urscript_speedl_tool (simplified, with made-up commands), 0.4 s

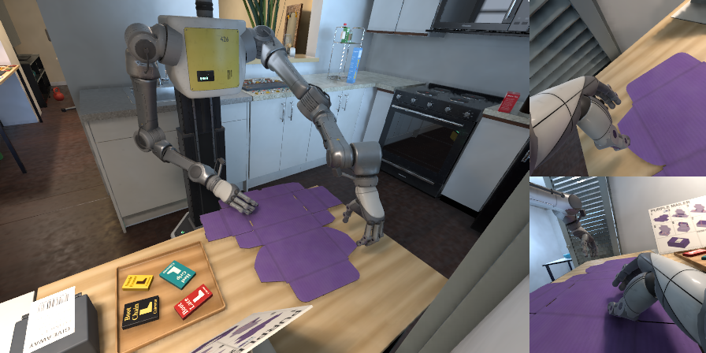R -21 572 715, 82 58 3, 27 -33 -91, 33, tips 15 27 134, 25 76 136, 7 77 135, -11 78 131. L 296 519 538, -15 98 16, -41 -21 89, 65, tips 12 -10 134, 25 -92 135, 7 -92 136, -11 -92 131. Base. Camera 1397, 3 53 85, 100 -5 0

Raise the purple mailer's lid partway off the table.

right: speedl(in_tool([-0.009, -0.007, 0.007, -0.11, 0.03, -0.16]), a=5)
right: rq_move(157)
right: set_thumb([-0.003, -0.016, 0.002])
right: set_index([0.000, 0.008, 0.002])
right: set_middle([0.000, 0.000, 0.000])
right: set_ring([0.000, 0.000, 0.000])
left: speedl(in_tool([0.001, 0.002, 0.001, 0.01, 0.01, 0.01]), a=5)
left: rq_move(95)
left: set_thumb([0.000, 0.000, 0.000])
left: set_index([0.000, 0.000, 0.000])
left: set_middle([0.000, 0.000, 0.000])
left: set_ring([0.000, 0.000, 0.000])
set_base([0.000, 0.000, 0.002])
